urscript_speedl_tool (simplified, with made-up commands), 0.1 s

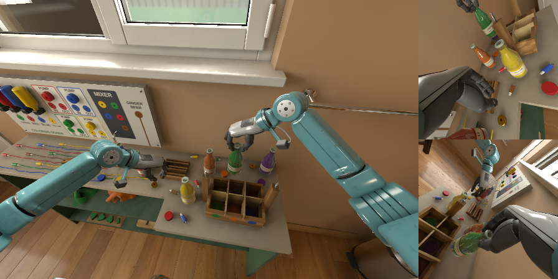R 98 401 381, 1 99 13, -95 -3 30, 18, tips 15 29 125, 22 61 126, 4 62 126. L -200 536 351, 0 100 0, -81 0 -58, 14, tips 15 -32 125, 21 -61 126, 4 -61 126. Base. Camera 639, 0 69 72, 100 0 0

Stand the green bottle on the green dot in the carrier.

right: speedl(in_tool([0.193, 0.073, -0.109, -0.05, 0.07, -0.64]), a=5)
right: rq_move(248)
right: set_thumb([0.000, 0.000, 0.000])
right: set_index([0.000, 0.000, 0.000])
right: set_middle([0.000, 0.000, 0.000])
left: speedl(in_tool([0.000, 0.000, 0.000, 0.00, 0.00, 0.00]), a=5)
left: rq_move(218)
left: set_thumb([0.000, 0.000, 0.000])
left: set_index([0.000, 0.000, 0.000])
left: set_middle([0.000, 0.000, 0.000])
set_base([0.000, 0.000, 0.00])
